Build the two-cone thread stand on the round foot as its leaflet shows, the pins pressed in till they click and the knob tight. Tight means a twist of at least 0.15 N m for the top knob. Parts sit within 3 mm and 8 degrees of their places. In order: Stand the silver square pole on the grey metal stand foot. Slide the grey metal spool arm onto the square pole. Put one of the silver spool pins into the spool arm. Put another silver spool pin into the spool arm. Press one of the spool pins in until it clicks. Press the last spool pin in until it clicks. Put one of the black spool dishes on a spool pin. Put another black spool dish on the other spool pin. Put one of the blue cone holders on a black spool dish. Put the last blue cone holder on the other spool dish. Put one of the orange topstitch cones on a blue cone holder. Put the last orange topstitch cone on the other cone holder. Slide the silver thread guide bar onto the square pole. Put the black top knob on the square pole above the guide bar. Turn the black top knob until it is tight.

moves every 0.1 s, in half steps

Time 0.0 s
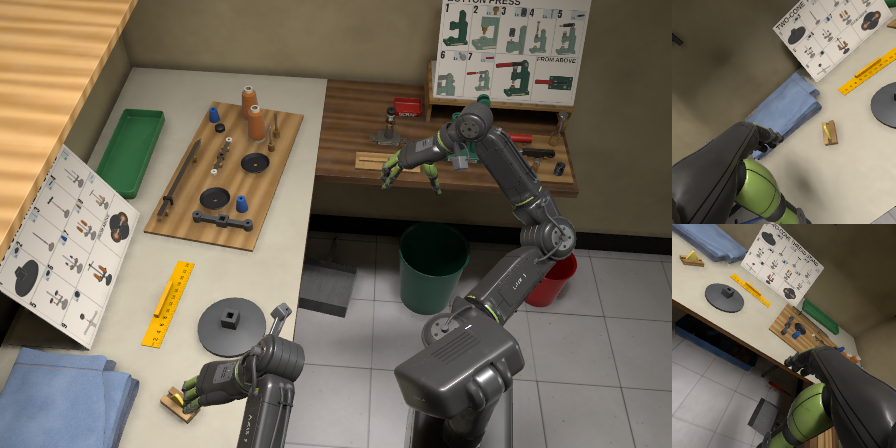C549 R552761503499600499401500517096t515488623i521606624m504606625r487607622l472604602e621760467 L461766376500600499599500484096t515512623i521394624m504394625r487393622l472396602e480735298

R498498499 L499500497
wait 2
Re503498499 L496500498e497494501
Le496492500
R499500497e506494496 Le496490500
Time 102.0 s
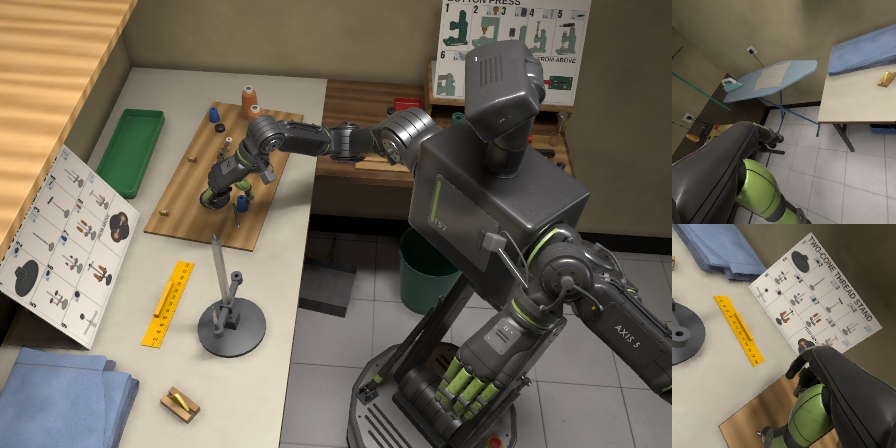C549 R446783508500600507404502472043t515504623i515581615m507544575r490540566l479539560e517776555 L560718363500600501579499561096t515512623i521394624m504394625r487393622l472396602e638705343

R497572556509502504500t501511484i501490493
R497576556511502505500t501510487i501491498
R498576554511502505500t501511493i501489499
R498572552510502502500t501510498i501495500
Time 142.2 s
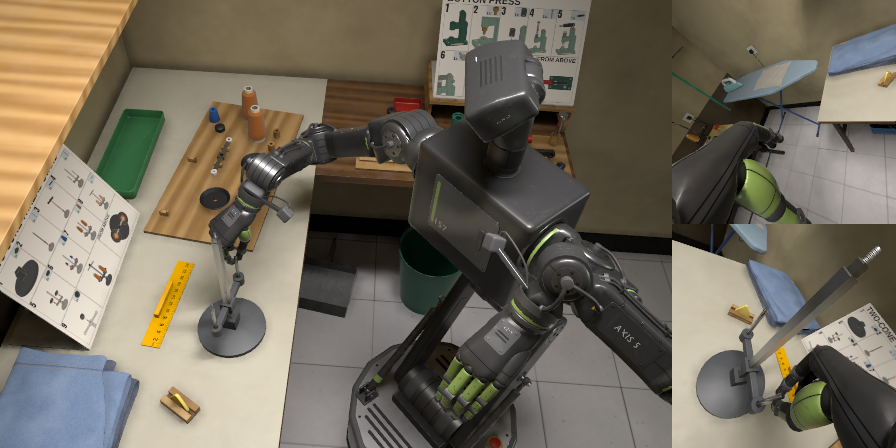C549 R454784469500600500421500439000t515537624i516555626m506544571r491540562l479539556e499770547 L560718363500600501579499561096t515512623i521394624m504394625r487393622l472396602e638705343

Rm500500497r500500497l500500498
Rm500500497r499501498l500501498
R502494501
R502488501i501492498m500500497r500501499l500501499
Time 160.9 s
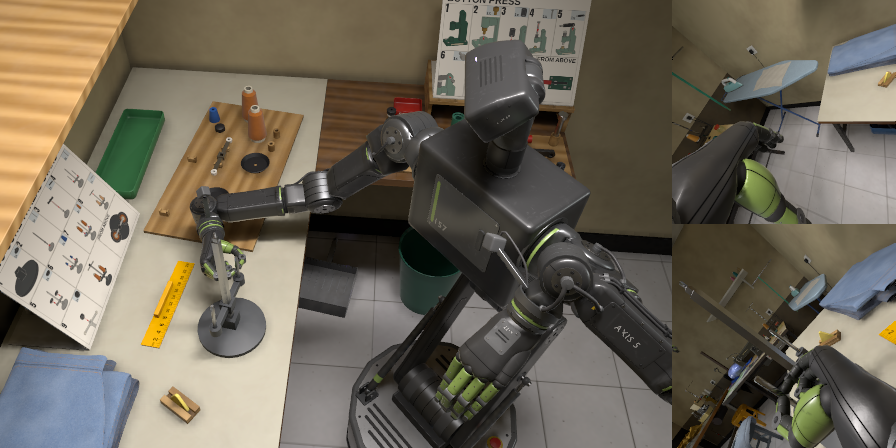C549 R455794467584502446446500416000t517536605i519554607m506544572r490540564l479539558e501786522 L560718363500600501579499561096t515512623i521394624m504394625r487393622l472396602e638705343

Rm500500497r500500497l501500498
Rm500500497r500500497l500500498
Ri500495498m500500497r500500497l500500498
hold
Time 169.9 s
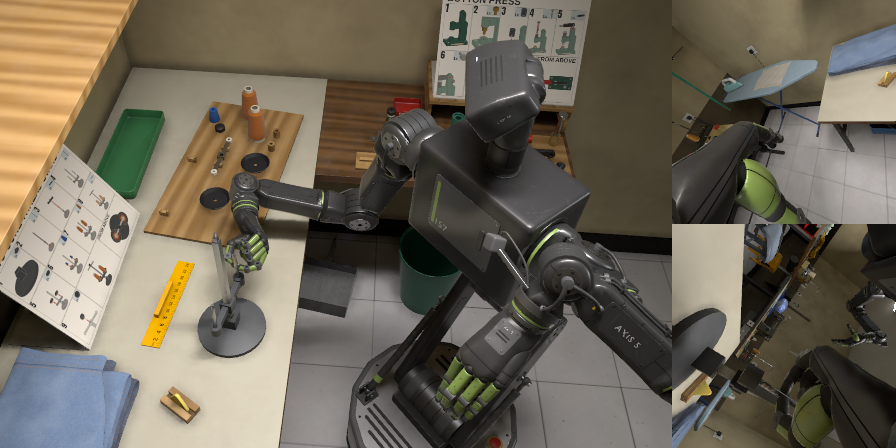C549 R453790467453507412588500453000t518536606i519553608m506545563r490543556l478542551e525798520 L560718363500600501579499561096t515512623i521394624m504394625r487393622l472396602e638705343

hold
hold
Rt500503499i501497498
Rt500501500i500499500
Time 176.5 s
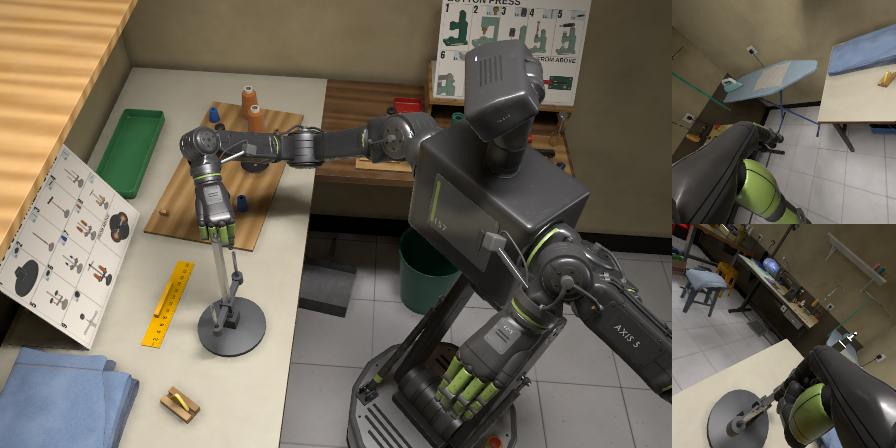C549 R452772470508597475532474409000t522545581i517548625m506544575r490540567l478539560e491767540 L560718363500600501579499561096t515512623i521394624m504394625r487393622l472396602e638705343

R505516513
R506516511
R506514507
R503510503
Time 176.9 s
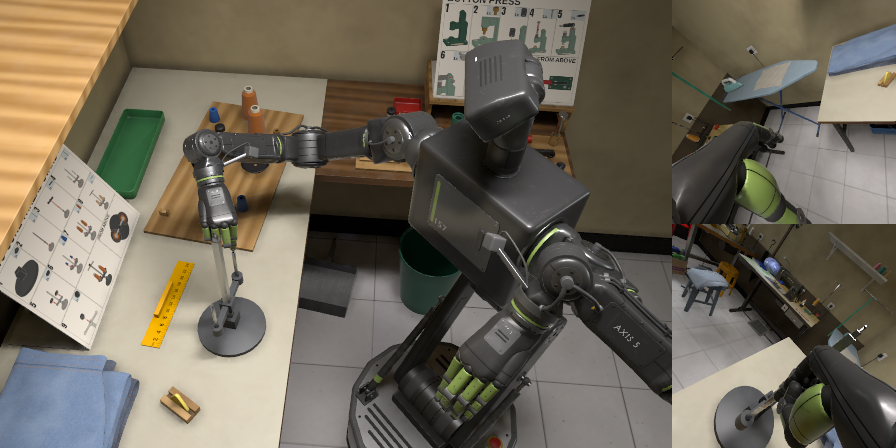C549 R453776472508597475532474409000t522545581i517548625m506544575r490540566l478539560e493768542 L560718363500600501579499561096t515512623i521394624m504394625r487393622l472396602e638705343

R503510503
R505508504
R506508507i500501500
R506508507
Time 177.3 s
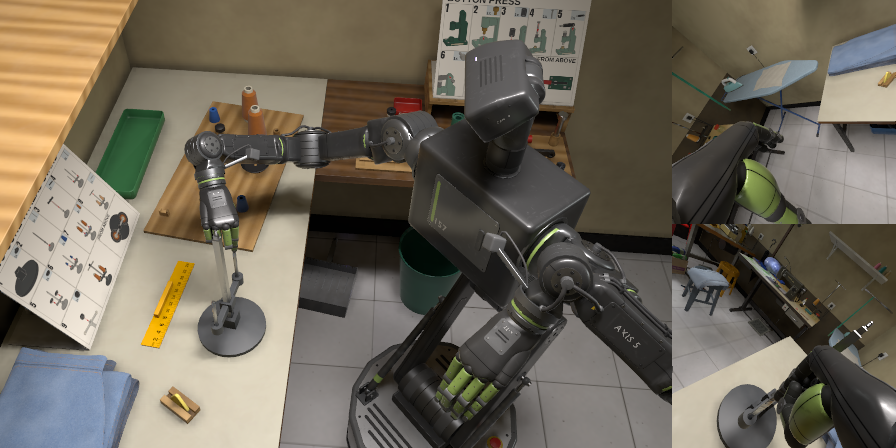C549 R453778473508597475532474409000t522545581i517548624m506544575r490540566l478539560e494769542 L560718363500600501579499561096t515512623i521394624m504394625r487393622l472396602e638705343

R506512505i500502501
R504518500i499503501
R503520497i500501501
R503524499i500498499
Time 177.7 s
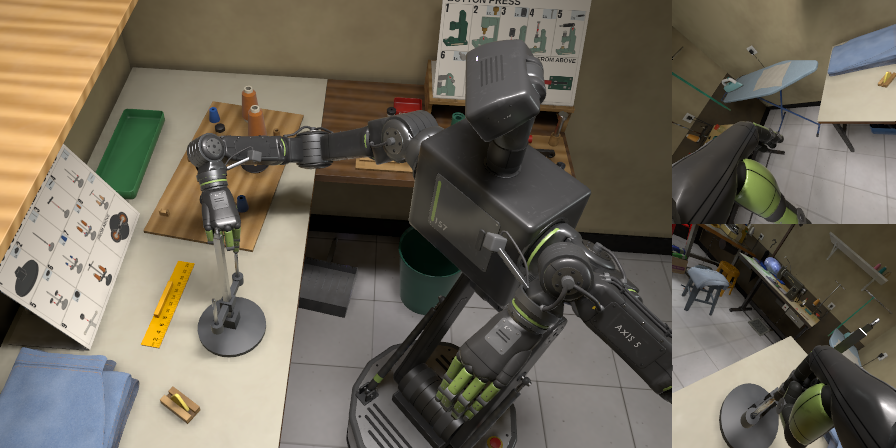C549 R454779473508596475532473409000t522545581i517549625m506544575r490540566l478539560e496770543 L560718363500600501579499561096t515512623i521394624m504394625r487393622l472396602e638705343

R501528498
R500528496
R501526498
hold
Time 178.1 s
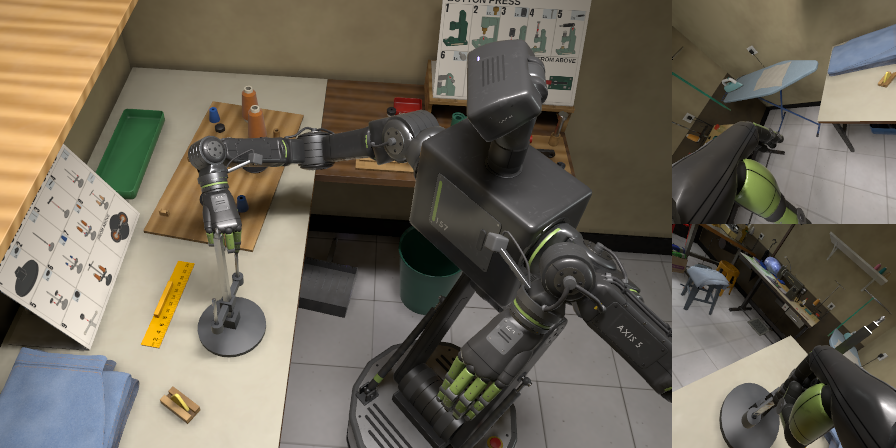C549 R454781473507596474532473409000t522545581i518543622m506544575r490540566l478539560e496770543 L561718363500600501579500561096t515512623i521394624m504394625r487393622l472396602e638705343

Ri499505502
hold
R500522500i499506502
R502510501500500500500
R503496503i499507502
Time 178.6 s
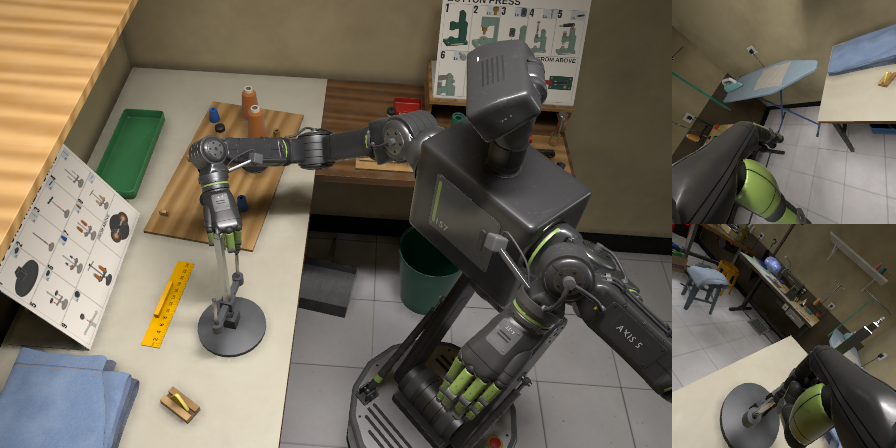C549 R454781473507596474532473409000t522545581i518546623m506544575r490540566l478539560e496771543 L560718363500600501579499561096t515512623i521394624m504394625r487393622l472396602e638705343

R503474503i499507502
R496450498i499506502
R478436486499498502500i500501501
R457440474500494500500i500497500
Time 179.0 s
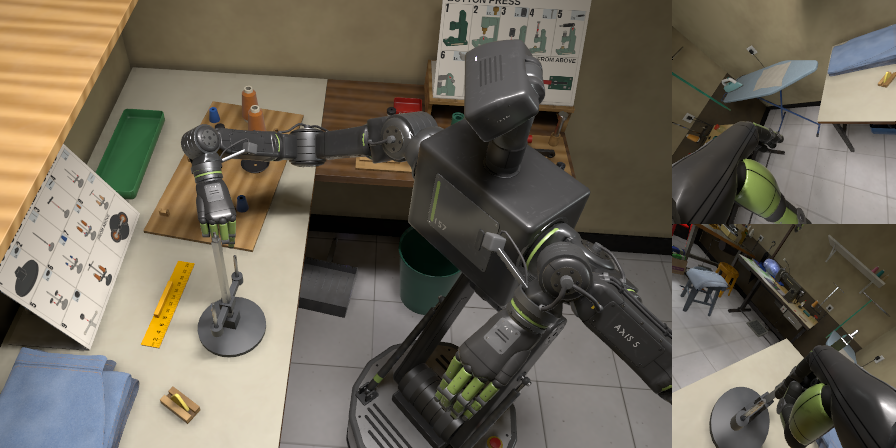C549 R450771471507596474533473409000t522545581i517552625m506544575r490540566l478539560e492767541 L560718363500600501579499561096t515512623i521394624m504394625r487393622l472396602e638705343

R432458461500492500500
R418480449500492500500i500497499
R425492433500488500500
R450494420502484501500
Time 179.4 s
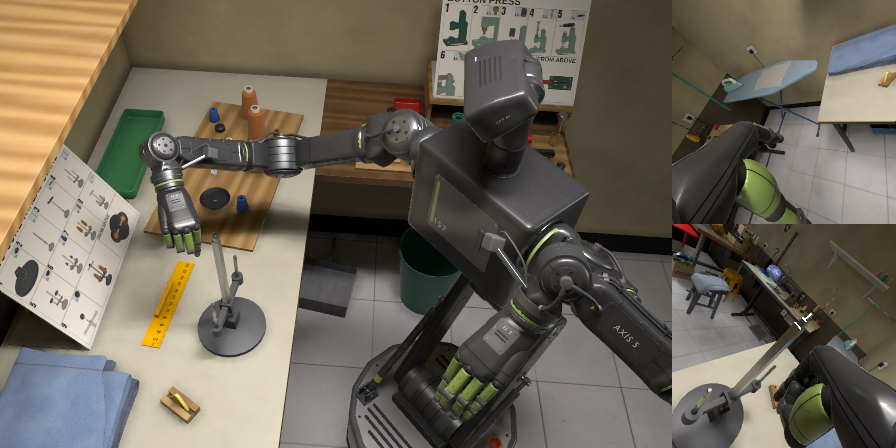C549 R436767461510596475538473412000t522545581i517548624m506544575r490540566l478539560e478758523 L560718363500600501579499561096t515512623i521394624m504394625r487393622l472396602e638705343

R498498413502480501500
R539502414502480501500i500499500
R558506421500482500500
R558512434499484502500i500499500
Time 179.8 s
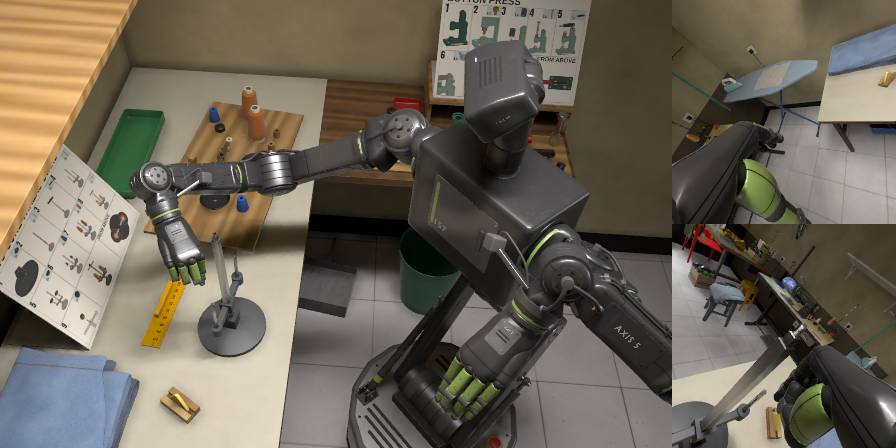C549 R440768442514597478551474418000t522545581i517548624m506544575r490540566l478539560e475757508 L560718363500600501579499561096t515512623i521394624m504394625r487393622l472396602e638705344

R538524460500490500500i500501500
R516528483500496500500i500501500
R506518496i500501500
hold
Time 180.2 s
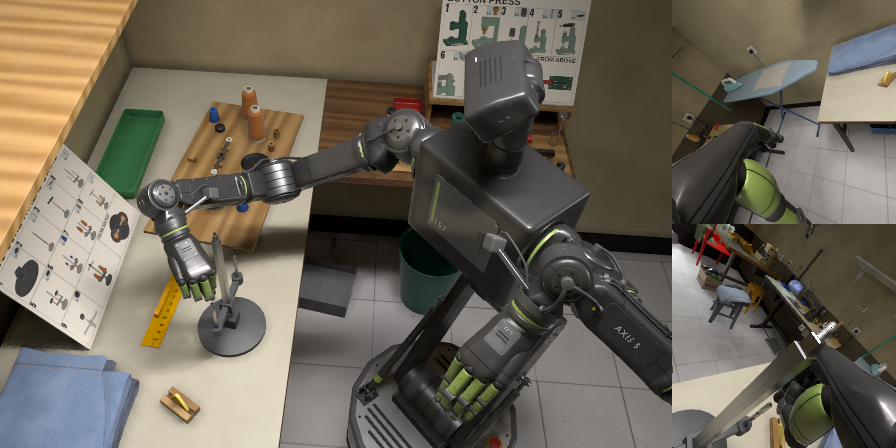C549 R446773437514597479555475420000t522544581i518546624m506544575r490540566l478539560e477760506 L560718363500600501579499561096t515512623i521394624m504394625r487393622l472396602e638705344

hold
hold
R501506503i500502501
R501516503
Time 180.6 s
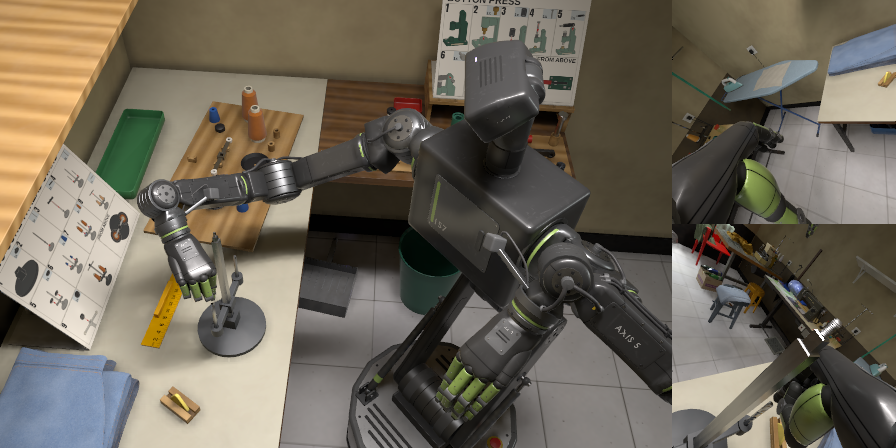C549 R446773437514597479555474420000t522544581i518546624m506544575r490540566l478539560e477761506 L560718363500600501579499561096t515512623i521394624m504394625r487393622l472396602e638705344

R501516503
R499512502
R500510500
R501508498
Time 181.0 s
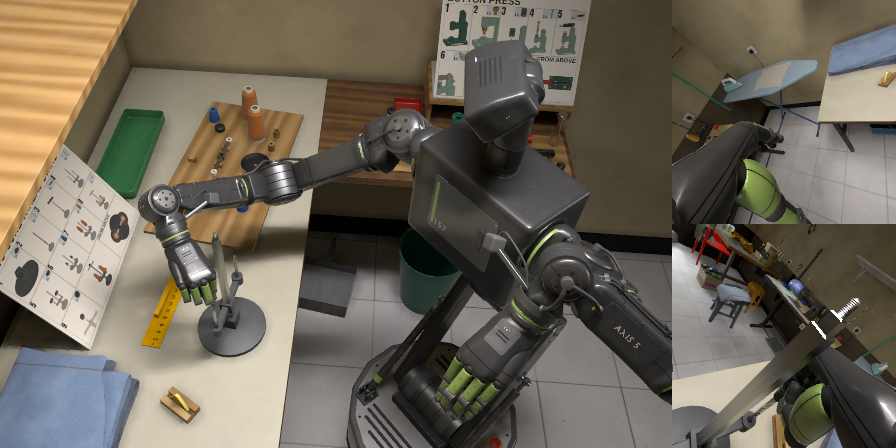C549 R445777437514597479555474420000t522544581i518548625m506544575r490540566l478539560e477762506 L560718363500600501579499561096t515512623i521394624m504394625r487393622l472396602e638705343

R500506496
R499506493
R500506491i499500500
R501506492
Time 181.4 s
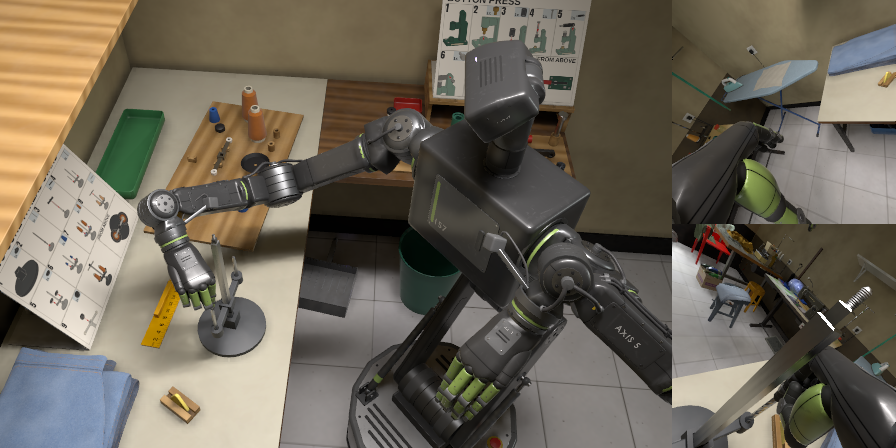C549 R445778435514597479555474420000t522545581i517548625m506544575r490540566l478539560e477762504 L560718363500600501579499561096t515512623i521394624m504394625r487393622l472396602e638705343

R502510496
R502516501
R502518501
R502520501
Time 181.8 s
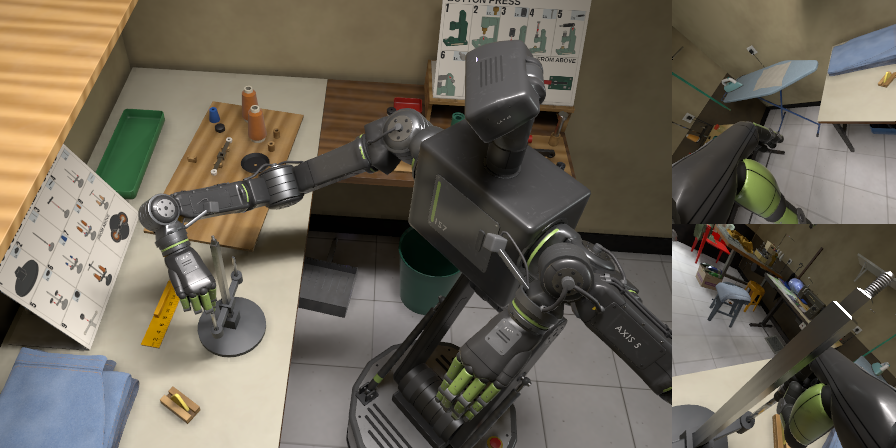C549 R445781434514597478555474420000t522545581i517548625m506544575r490540566l478539560e478763504 L560718363500600501579499561096t515512623i521394624m504394625r487393622l472396602e638705343

R504522502
R504522502
hold
R500522504
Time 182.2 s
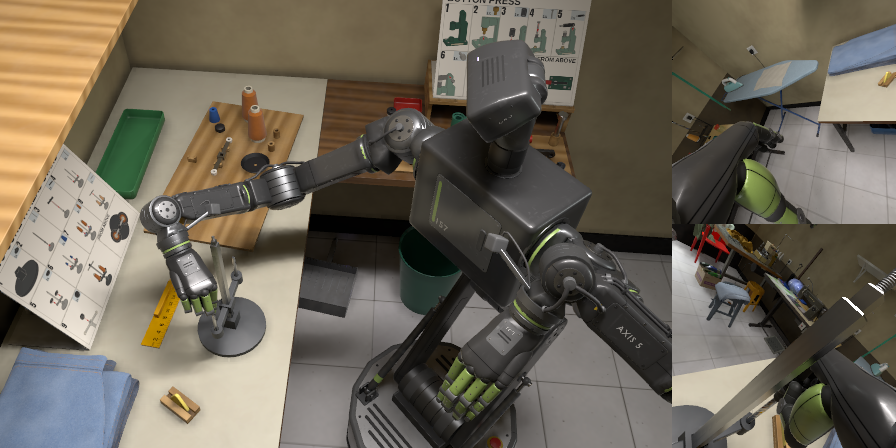C549 R445781434514596477555473421000t522545581i517548625m506544575r490540566l478539560e478763504 L560718363500600501579500561096t515512623i521394624m504394625r487393622l472396602e638705343

hold
hold
R503510503
R504496502500500500500
R502476501
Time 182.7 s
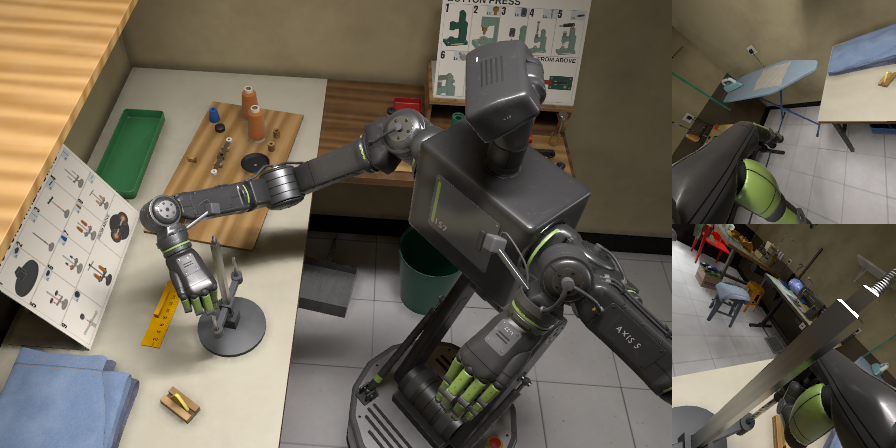C549 R445781434514596478555474421000t522545581i517548624m506544575r490540566l478539560e478763504 L560718362500600501579499561096t515512623i521394624m504394625r487393622l472396602e638705343

R498454504
R487430514500506500500
R471422526503512499500
R452436544503522499500
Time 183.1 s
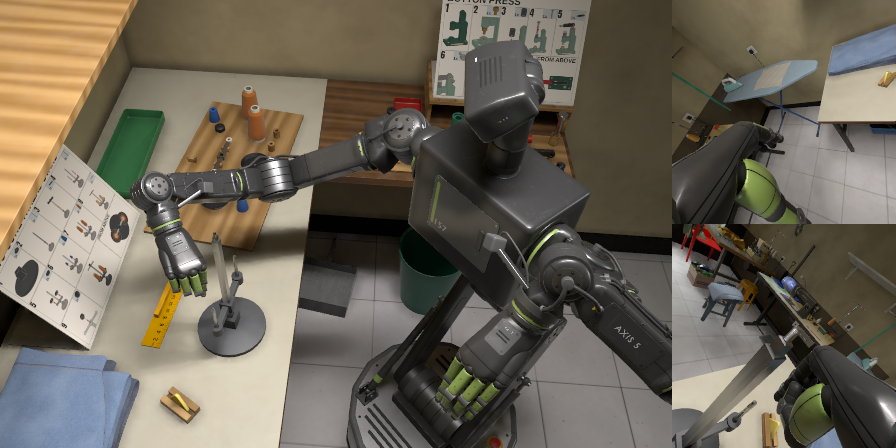C549 R440767437513597478550474417000t522545581i517548625m506544575r490540566l478539560e475757504 L560718363500600501579499561096t515512623i521394624m504394625r487393622l472396602e638705344

R442460559503530497500
R457486579505534498500
R484506594505534498500
R505520601505534498500
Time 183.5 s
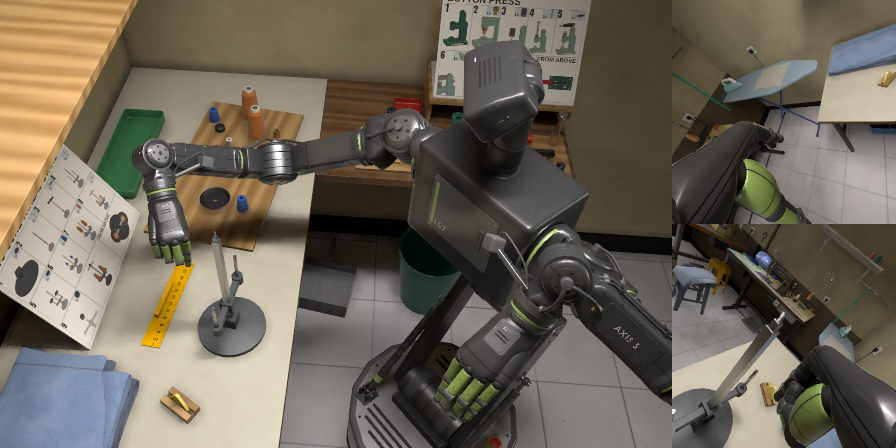C549 R433765452510597478529476407000t522545581i517548625m506544575r490540566l478539560e476756516 L560718363500600501579499561096t515512623i521394624m504394625r487393622l472396602e638705344

R514526601504532500500
R518532600505532498500
R519532599505532498500
R519532599505532498500
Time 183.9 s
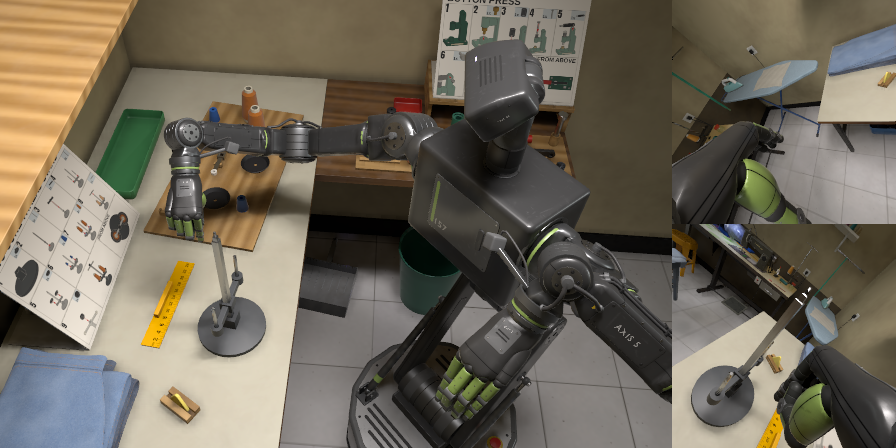C549 R436772477505598480502480402000t522545581i517548625m506544575r490540566l478539560e487761539 L560718363500600501579499561096t515512623i521394624m504394625r487393622l472396602e638705344

R518532600505532498500
R518532600506532496500
R518532600506532496500
R519532599508532497500
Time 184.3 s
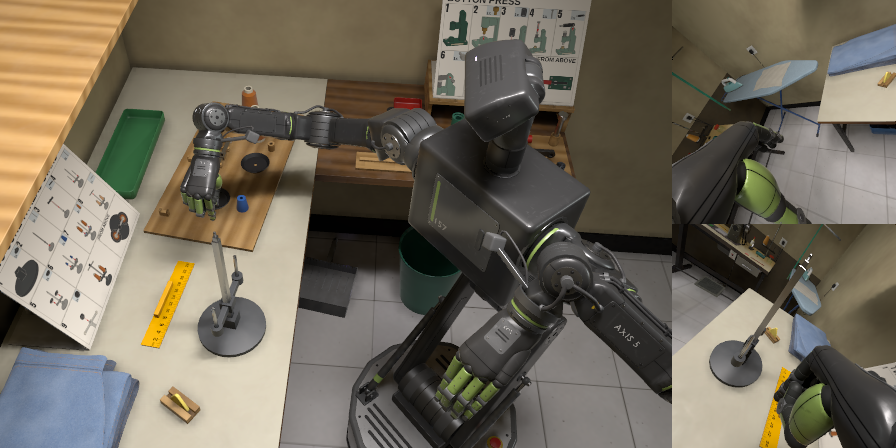C549 R438779498502599483478484404000t522545581i517548625m506544575r490540566l478539560e501764555 L560718363500600501579499561096t515512623i521394624m504394625r487393622l472396602e638705343

R521532599508532497500
R521532599505532498500
R519532599505532498500
R519534599506532496500
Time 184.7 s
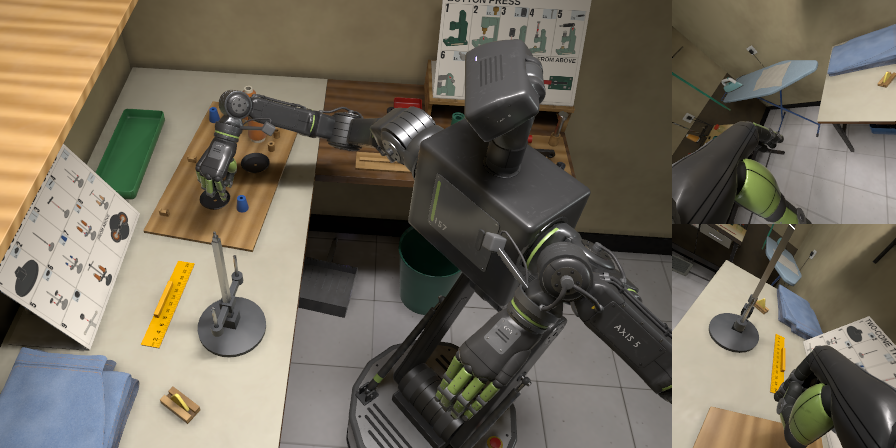C549 R442786520499599486455488412000t522545581i517548625m506544575r490540566l478539560e516770560 L560718363500600501579499561096t515512623i521394624m504394625r487393622l472396602e638705343

R521534599506532496500
R519534599508532497500
R519534599508532497500
R520532597506532496500
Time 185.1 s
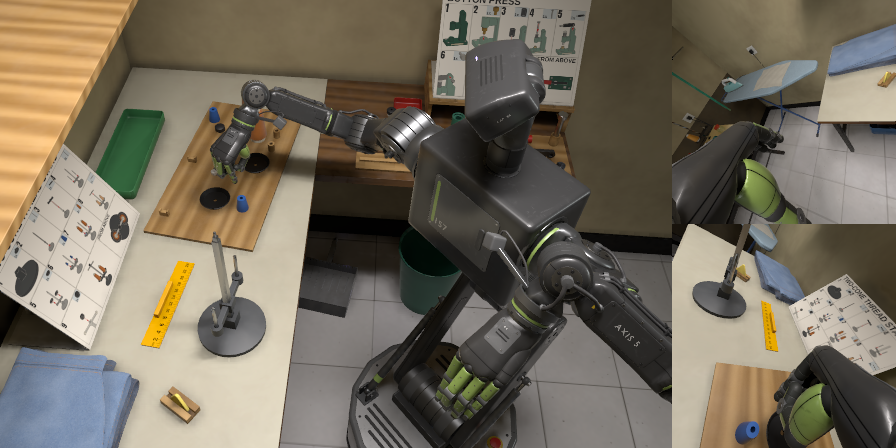C549 R445793542499600491435492425000t522545581i517548625m506544575r490540566l478539560e527773562 L560718363500600501579499561096t515512623i521394624m504394625r487393622l472396602e638705343

R520532597506532496500
R518532596508532497500
R518532596507532499500
R518532596505532498500
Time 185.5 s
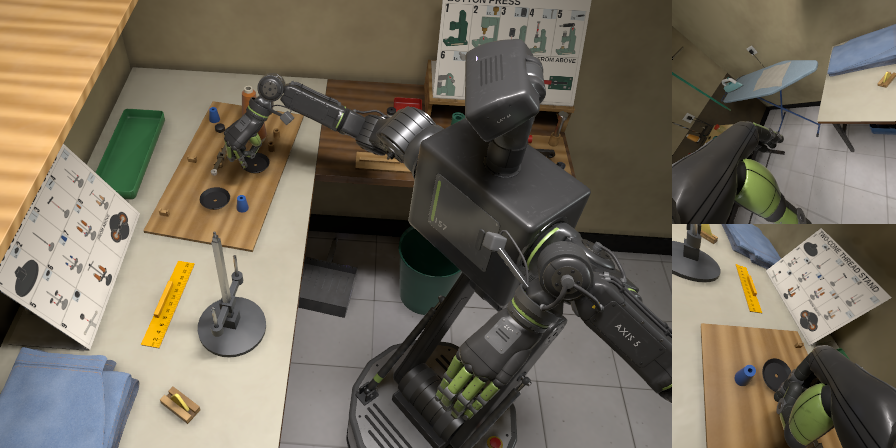C549 R448801564499600495418496443000t522545581i517548625m506544575r490540566l478539560e535775563 L560718363500600501579499561096t515512623i521394624m504394625r487393622l472396602e638705343

R518530596506530496500
R516528591508530497500
R514526581507528499500
R512520560504520500500
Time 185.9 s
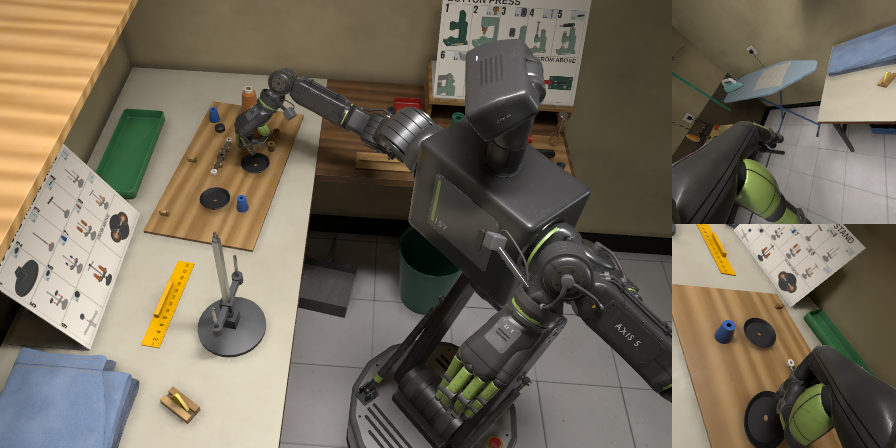C549 R451807583500600499408499462000t522545581i517548625m506544575r490540566l478539560e538774564 L560718363500600501579500561096t515512623i521394624m504394625r487393622l472396602e638705343

R508514541503514499500
R504506520
hold
R501496498502500501500
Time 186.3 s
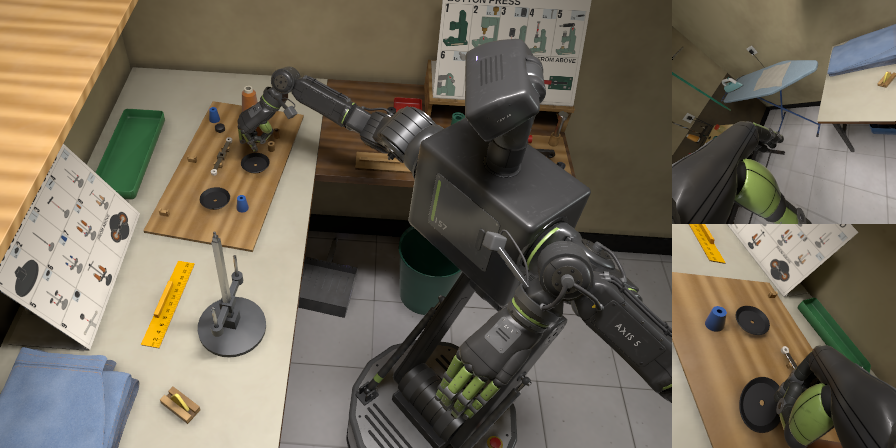C549 R451809587500600499406500466000t522545581i517548625m506544575r490540566l478539560e538774565 L560718363500600501579500561096t515512623i521394624m504394625r487393622l472396602e638705343

hold
hold
Rt499500508i499509503m500500504
Rt497491529i499525504m499505522
Rt495467542i502539503m499528543
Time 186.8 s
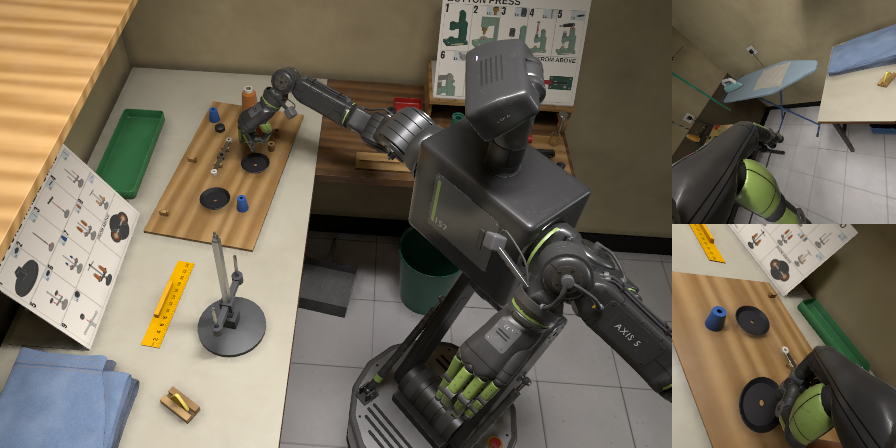C549 R451809587500600500406500466000t521545586i517553626m506543578r490540566l478539560e538774565 L560718363500600500579500561096t515512623i521394624m504394625r487393622l472396602e638705343

Rt495449532i504546498m500551542l501500500
Rt497456513i505531497m500554525
Rt499474499i505520496m501535507
Rm501515500
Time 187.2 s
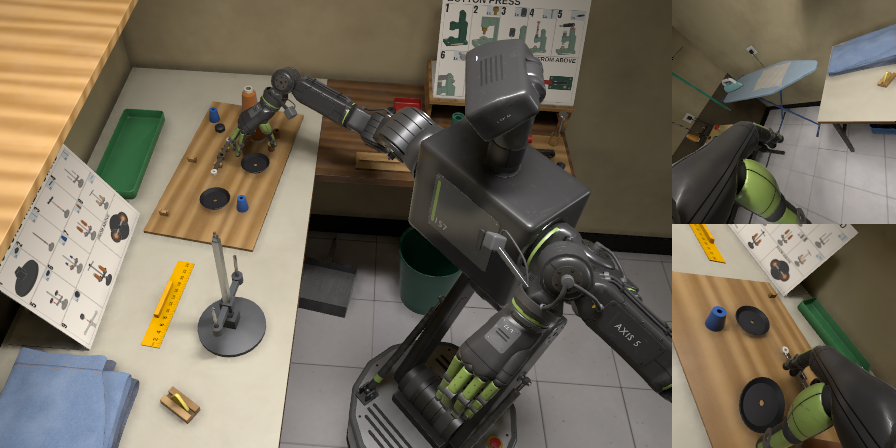C549 R451809587500600500406500466094t516492624i522601626m505601626r490540566l479539560e538774565 L560718363500600500579500561096t515512623i521394624m504394625r487393622l472396602e638705343

Rm501505499
R499502497t500499500i501501500m501501500
R497516497i501501500
R496532498501502498500m500499500
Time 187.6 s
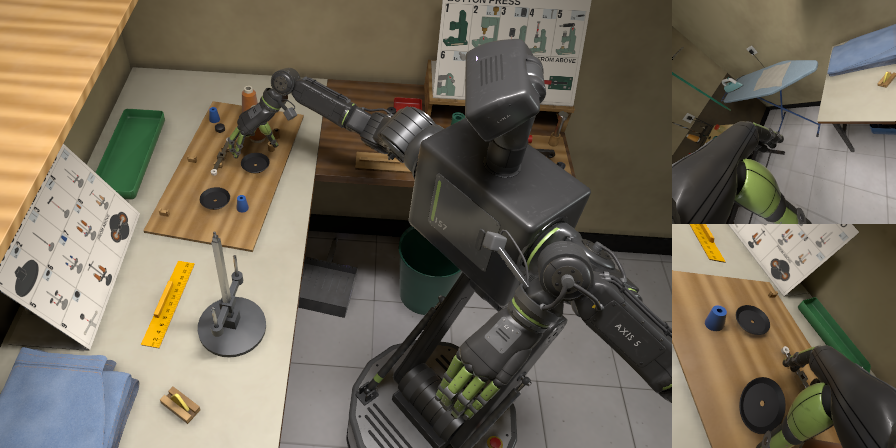C549 R451809587500600500406500466096t515488623i523604625m506606626r490540566l479539560e538774564 L560718363500600500579500561096t515512623i521394624m504394625r487393622l472396602e638705343

R499542497
R499544497
R501540498
R501530498
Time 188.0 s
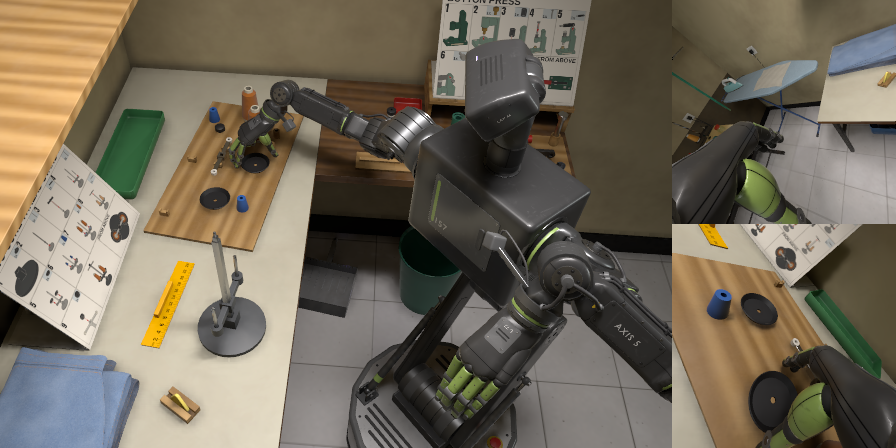C549 R451819587501600500406501467096t516489623i524604625m506605626r490540566l479539560e537777562 L560718363500600500579500561096t515512623i521394624m504394625r487393622l472396602e638705343

R501516498
R501504498
hold
Rt499507501i500496500m500496500
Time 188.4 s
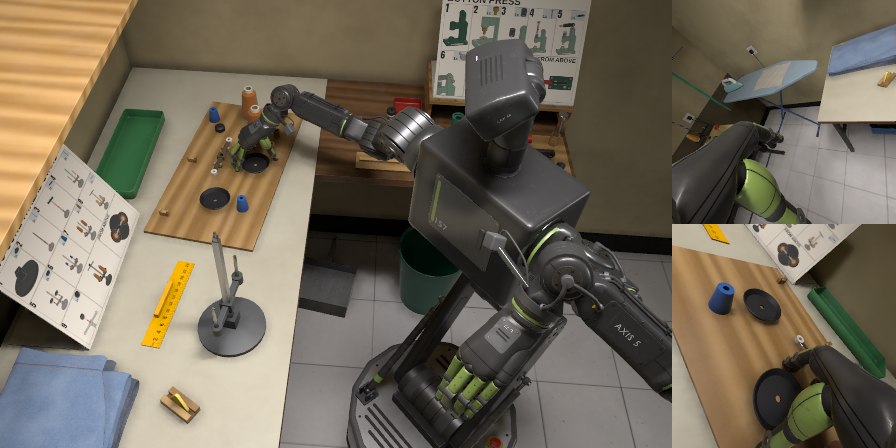C549 R451822587500600500406500467096t516489623i524604625m506605626r490540566l479539560e537777561 L560718363500600501579500561096t515512623i521394624m504394625r487393622l472396602e638705343

Ri500496500
Rt500506501m500495500
Rm500495500
Ri500503498m500495500
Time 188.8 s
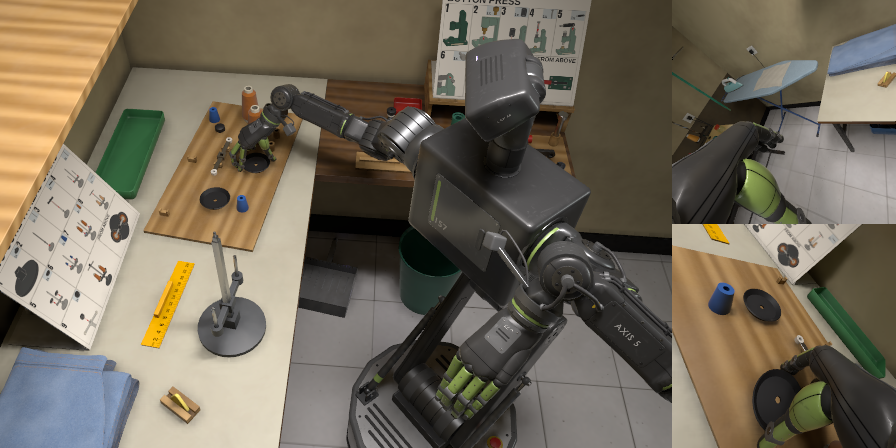C549 R451822587500600500406500467087t515496624i523596627m506599625r490540566l479539560e537777561 L560718363500600501579500561096t515512623i521394624m504394625r487393622l472396602e638705343

Ri500504498m500495500
Ri500508498m500495500
Rt500501499m500495500
Rt500503500m500495500
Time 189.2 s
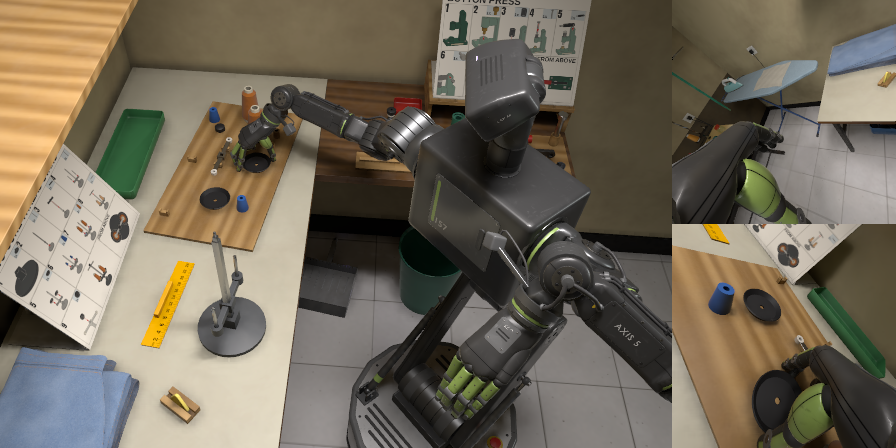C549 R451822587500600500406500467085t515497625i523601626m506593625r490540566l479539560e537777561 L560718363500600501579500561096t515512623i521394624m504394625r487393622l472396602e638705343

Rt500504500m500495500
Rt500503501i500499501m500499500r500500499
Rt500507501i500497501m500497500r500500497l500500498
Rt500509501i500497501l501500497
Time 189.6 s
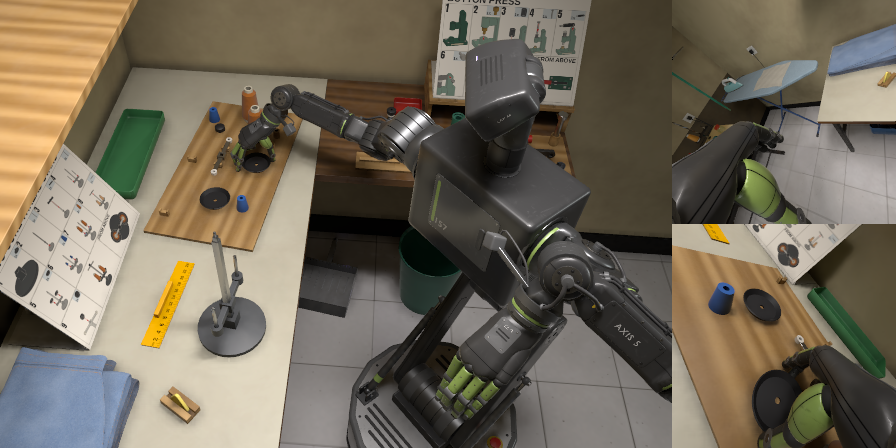C549 R451822587500600500406500467083t515498625i523602626m506592626r490540565l479539559e537777561 L560718363500600501579500561096t515512623i521394624m504394625r487393622l472396602e638705343

Ri500497501m500495500r500500497
Rm500495499r500500497l501501497
Ri500498500r500500497
Rt499504500m500495499r500500497l500500498
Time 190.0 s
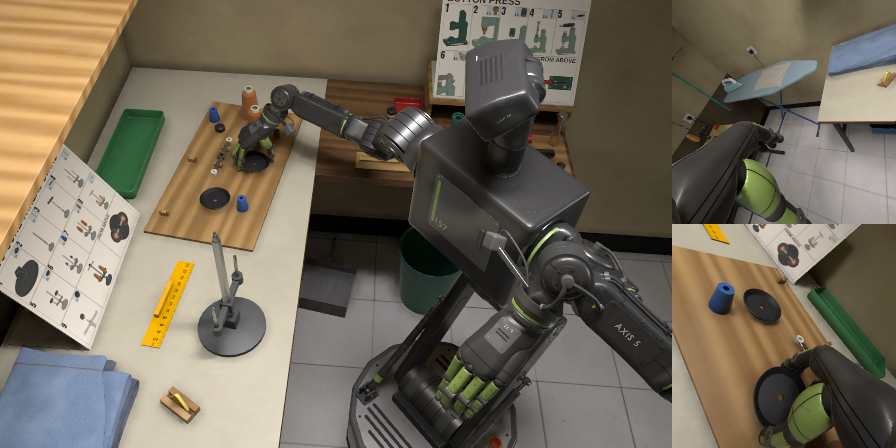C549 R451822587500600500406500467076t516502625i523598627m506590625r490540561l479540555e537777561 L560718363500600501579500561096t515512623i521394624m504394625r487393622l472396602e638705343

Rt499505500i500499500m500495500r500500497l500500498
Rl500500498
R499498497t500506500i500499500m500495500r500501497l500501498
Rm500494500l500501498
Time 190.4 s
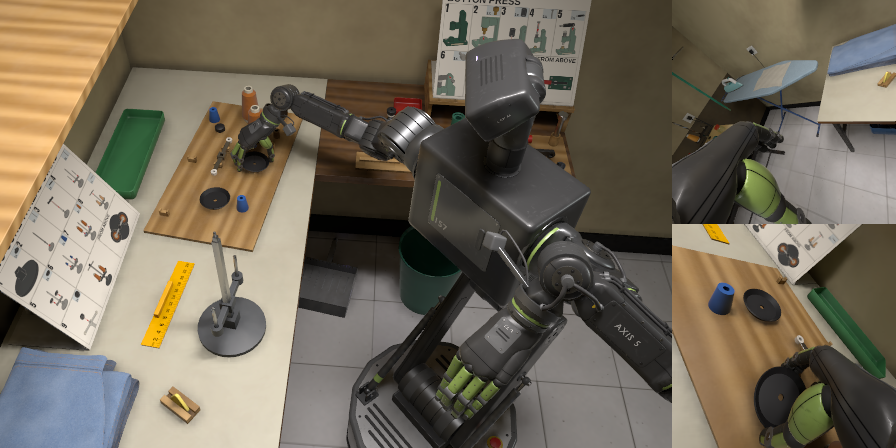C549 R450822587500600500406500467076t515502625i523597627m506590625r490541557l479540553e537777561 L560718363500600500579500561096t515512623i521394624m504394625r487393622l472396602e638705343

Ri500499500
Rt500506500i500499500r499501499l500501499
hold
hold
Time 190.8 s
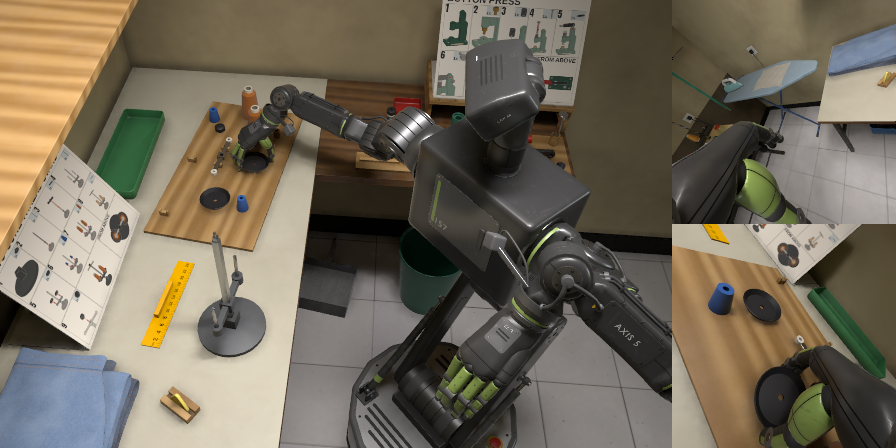C549 R450822587500600500406500467075t515502625i523596626m506589625r490542556l478542551e537777561 L560718363500600501579500561096t515512623i521394624m504394625r487393622l472396602e638705343

R499472497t499507501i500499500m500493500r500502499
R497444492500498500500
R490426474500492500500
R481422450500486500500
